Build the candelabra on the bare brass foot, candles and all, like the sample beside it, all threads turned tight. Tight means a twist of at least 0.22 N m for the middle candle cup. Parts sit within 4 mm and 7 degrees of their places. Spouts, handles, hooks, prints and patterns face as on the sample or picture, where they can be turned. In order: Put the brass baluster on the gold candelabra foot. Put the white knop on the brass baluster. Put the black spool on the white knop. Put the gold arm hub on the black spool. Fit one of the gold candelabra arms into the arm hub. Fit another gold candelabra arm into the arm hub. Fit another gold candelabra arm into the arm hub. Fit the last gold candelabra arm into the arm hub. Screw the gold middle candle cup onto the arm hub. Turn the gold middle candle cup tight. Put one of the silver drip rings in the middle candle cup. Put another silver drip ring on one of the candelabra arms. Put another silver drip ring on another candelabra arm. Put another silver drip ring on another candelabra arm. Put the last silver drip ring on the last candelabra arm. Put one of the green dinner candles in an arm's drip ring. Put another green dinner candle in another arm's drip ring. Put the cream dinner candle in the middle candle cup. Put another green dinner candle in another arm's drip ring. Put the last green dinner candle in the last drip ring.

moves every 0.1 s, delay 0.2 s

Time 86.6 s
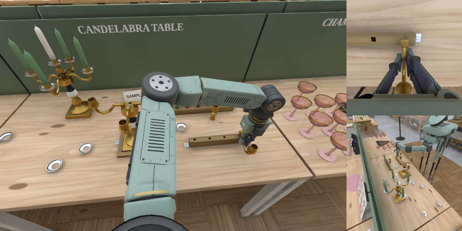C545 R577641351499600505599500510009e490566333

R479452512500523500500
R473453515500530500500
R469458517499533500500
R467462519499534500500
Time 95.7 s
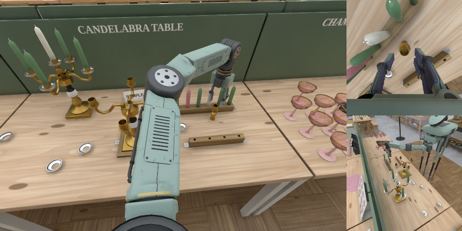C545 R553624399500600500577500436050e493561332

hold
R500510501
R501519501
R501524501
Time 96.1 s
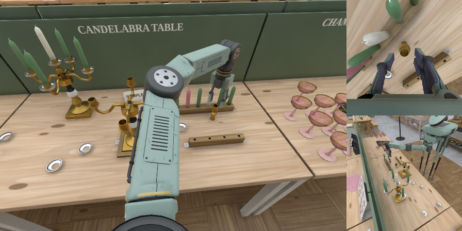C545 R553624399500600500577500436050e493561332

R501520500
R500511500
R500504500
hold
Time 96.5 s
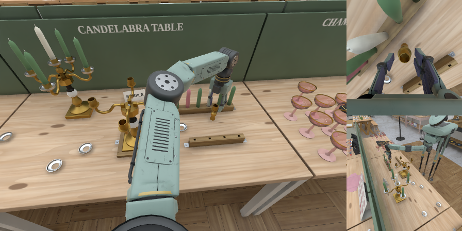C545 R554632399500600500577500436050e493565333

hold
R500500500499500500460
R500500500499500500460
R500500500500500500460
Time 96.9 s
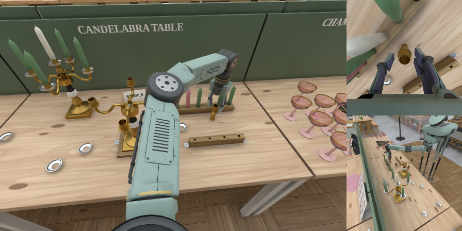C545 R554633399500600500577500436050e493565333

R500500499500500500460
R500500500500500500462
R500500500
hold
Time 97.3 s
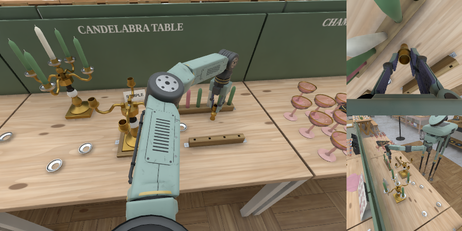C545 R554633399500600500577500436027e493566333

hold
R500498500
R500491500
R500480501
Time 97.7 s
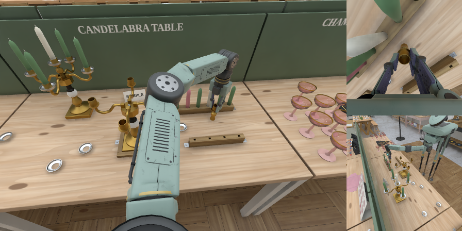C545 R554633399500600500577499436027e493566333

R502465502500497500500
R505453504500494500500
R507444506500491501500
R506442505500487501500
